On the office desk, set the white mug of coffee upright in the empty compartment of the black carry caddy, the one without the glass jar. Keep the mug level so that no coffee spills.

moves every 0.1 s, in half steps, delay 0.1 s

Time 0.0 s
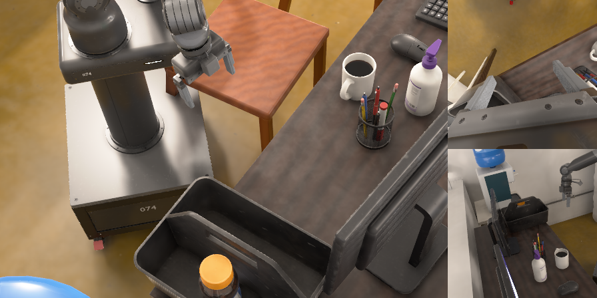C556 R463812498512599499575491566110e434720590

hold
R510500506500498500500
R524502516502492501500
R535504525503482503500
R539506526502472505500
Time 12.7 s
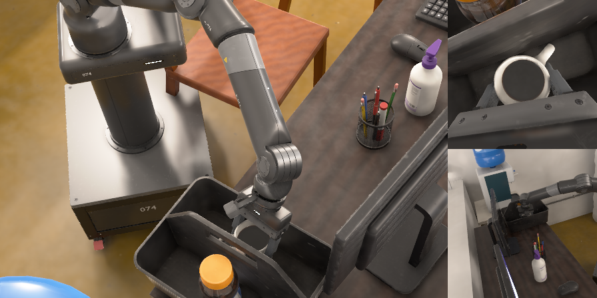C556 R481850418471590467426500567078e462772528

R500504500
R500502500
R500500500
hold
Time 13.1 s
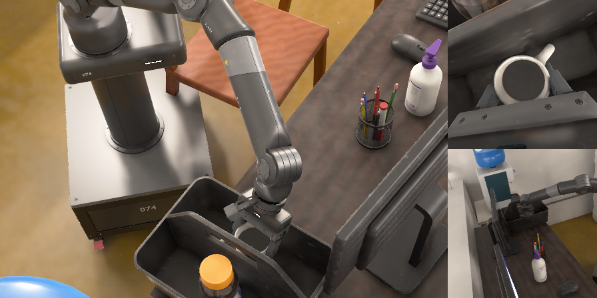C556 R481852418471590467426500567078e462773527

hold
R499502502500500500515
hold
hold
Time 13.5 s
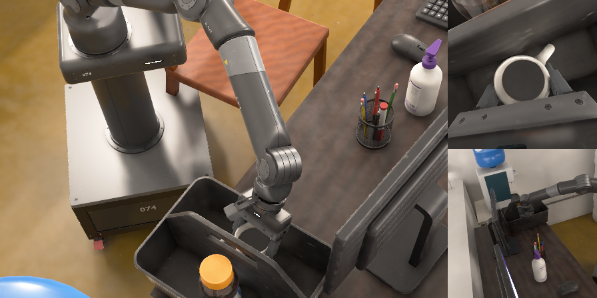C556 R481852418471590467425500567078e462773527

hold
hold
hold
R500492500
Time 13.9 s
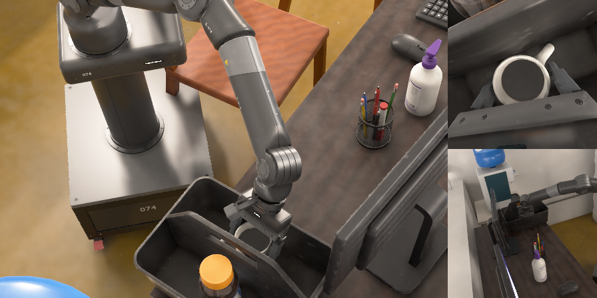C556 R481852418471590467426500567093e462773527

R500480500
R500458500e498488506
R500436500
R501418503500500500517
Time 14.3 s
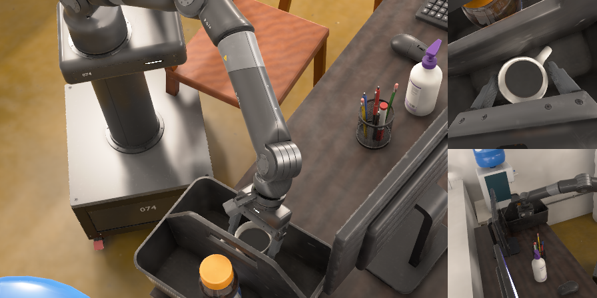C556 R481846418471590467425500567093e462772528

R499410504
R501408513
R503410525
R505416536
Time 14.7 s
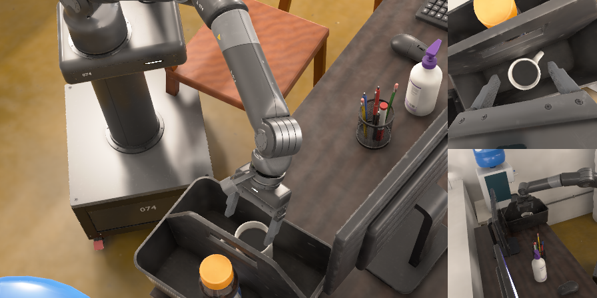C556 R481827420471590467425500567094e459764530

R504426545
R506442543
R505462532
R502480518
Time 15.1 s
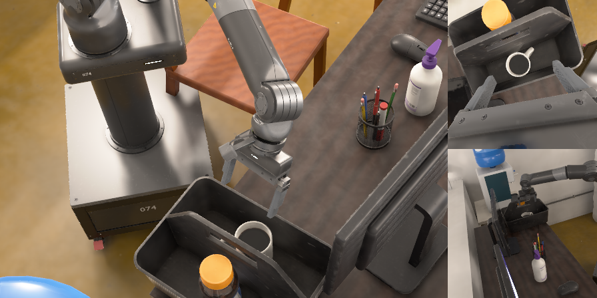C556 R482812429471590467425501567110e458754539

R501492509
hold
hold
hold
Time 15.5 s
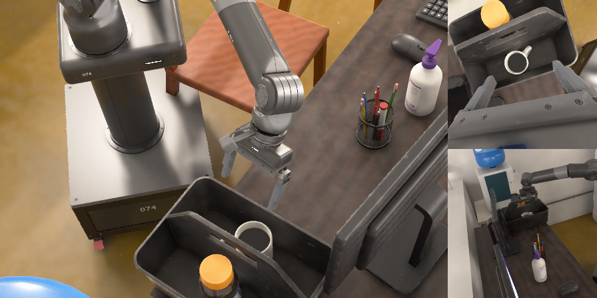C556 R482811431471590467425500567110e457752541

hold
hold
hold
hold
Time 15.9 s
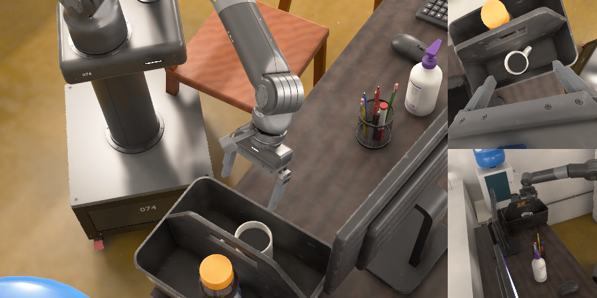C556 R482811430471590467425500567110e457752541

hold
hold
hold
hold
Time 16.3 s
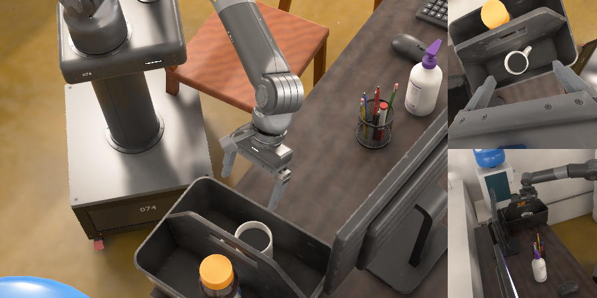C556 R482811430471590467425500567110e457752541

hold
hold
hold
hold
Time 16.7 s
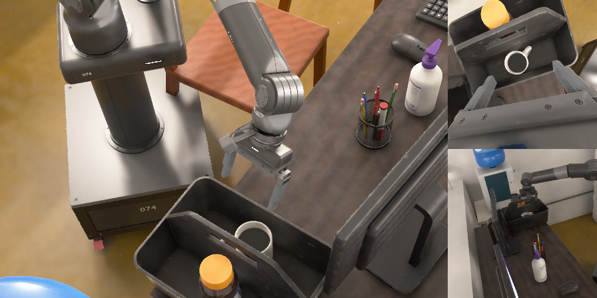C556 R482811430471590467425500567110e457752541

done
